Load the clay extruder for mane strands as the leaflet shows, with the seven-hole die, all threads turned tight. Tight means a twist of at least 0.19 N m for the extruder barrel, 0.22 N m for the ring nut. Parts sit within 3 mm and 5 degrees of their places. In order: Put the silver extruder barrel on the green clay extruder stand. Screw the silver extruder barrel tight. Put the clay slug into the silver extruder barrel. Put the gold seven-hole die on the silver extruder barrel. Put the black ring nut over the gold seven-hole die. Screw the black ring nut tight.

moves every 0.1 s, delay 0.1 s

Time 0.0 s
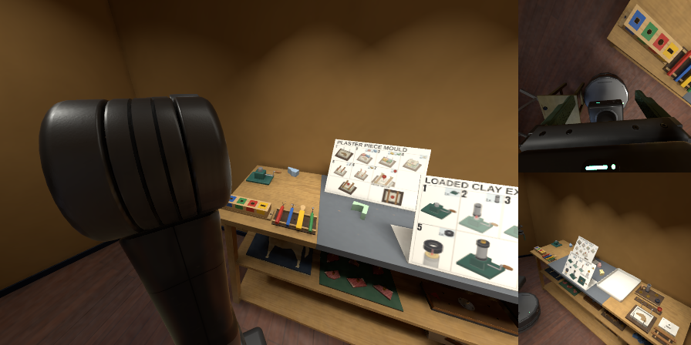C527 R452573371500600500594500534110e479514283

hold
R500499500
R500495500e500495500
R500490499e500490500
R500486499e500486500
R500483500e500483500
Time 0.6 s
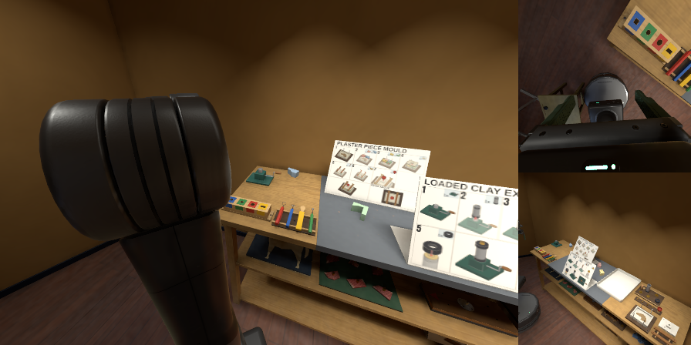C527 R452573371500600500594500534110e479514283

R500479500e500480500
R500475499e500479500
R500475499e500479500
R500477500e500479500
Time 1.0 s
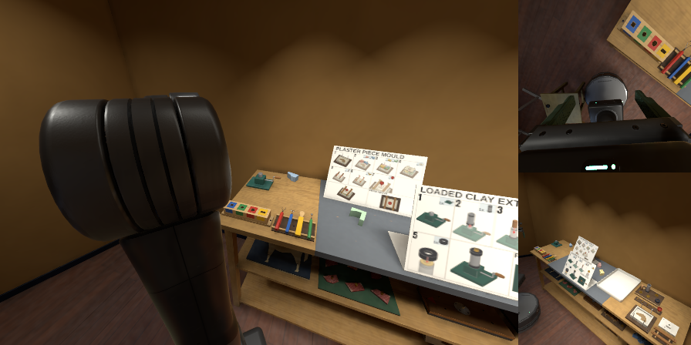C527 R452572371500600500594500534110e479514283

R500479500e500479500
R500480500e500479500
R500480500e500479500
R501479500e500479500
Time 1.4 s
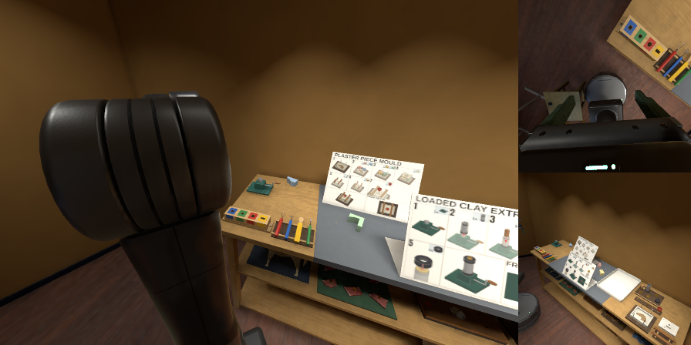C527 R452571371500600500594500534110e479514283

R501478499e500479500
R500479499e500479500
R500479500e500479500
R500479500e500479500
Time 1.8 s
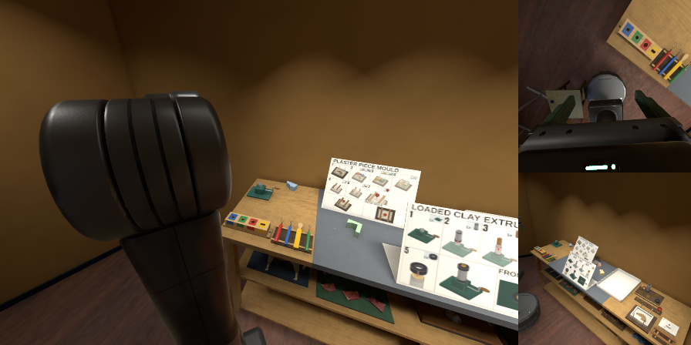C527 R452571371500600500594500534110e479514283

R500478499e500479500
R500480499e500479500
R500480500e500479500
R500479500e500479500
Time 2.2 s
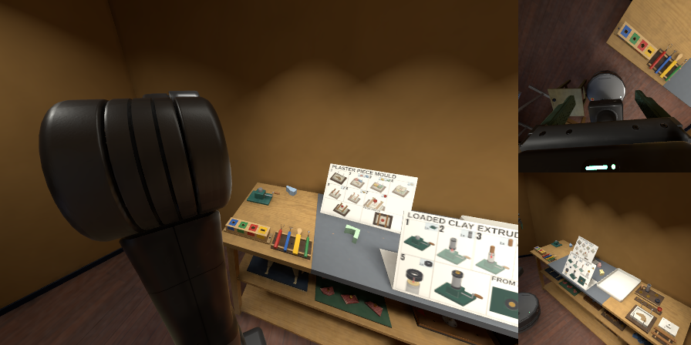C527 R452571371500600500594500534110e479514283

R500478500e500479500
R500479499e500479500
R500480499e500479500
R500479500e500479500
